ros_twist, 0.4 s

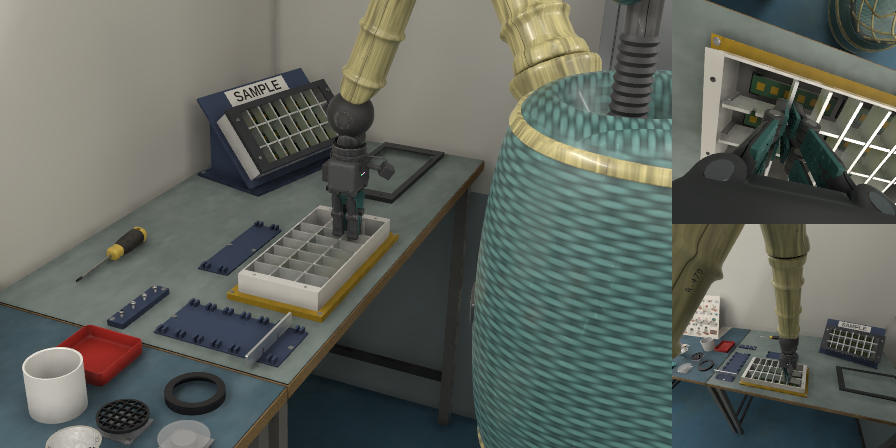R 462 -537 57, 0 0 -100, 22 98 0, 3. Base. Camera 185 1008 790, 17 -89 -42, -98 -20 2

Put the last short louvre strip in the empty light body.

twist: {linear: {x: 0.001, y: 0.000, z: 0.002}, angular: {x: 0.00, y: 0.00, z: 0.00}}
gripper: {position: 0.018}
cmd_vel: {linear: {x: 0.000, y: 0.000}, angular: {z: 0.000}}
